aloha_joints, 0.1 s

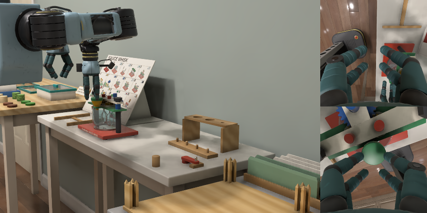R joints 94 1 -100 80 -85 81 21, 436 75 151, 0 0 -100, -54 -84 0, 34, tips 18 -25 131, 19 25 131, -19 18 130, -19 -18 130. L joints 125 62 -121 123 -77 82 43, 399 237 222, 0 0 -100, 98 -20 0, 22, tips 19 19 131, 19 -19 131, -19 -19 131, -19 19 131. Torso joints 717. Base. Camera -625 -1356 430, 70 70 -18, 71 -71 0
[2.181, 1.087, -2.118, 2.140, -1.339, 1.432, 0.755, 0.20, 0.019, 0.019, 0.131, 0.019, -0.019, 0.131, -0.019, -0.019, 0.131, -0.019, 0.019, 0.131, 1.638, 0.021, -1.748, 1.399, -1.478, 1.410, 0.361, 0.31, 0.018, -0.025, 0.131, 0.019, 0.025, 0.131, -0.019, 0.018, 0.130, -0.019, -0.018, 0.130, 0.717, 0.000, 0.000, 0.000]

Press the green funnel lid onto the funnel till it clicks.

[2.178, 1.083, -2.118, 2.130, -1.337, 1.430, 0.748, 0.20, 0.018, 0.020, 0.131, 0.019, -0.019, 0.131, -0.019, -0.019, 0.131, -0.019, 0.018, 0.131, 1.616, 0.013, -1.763, 1.380, -1.487, 1.395, 0.350, 0.17, 0.018, -0.024, 0.130, 0.019, 0.021, 0.130, -0.019, 0.013, 0.130, -0.019, -0.013, 0.130, 0.716, 0.000, 0.000, 0.000]
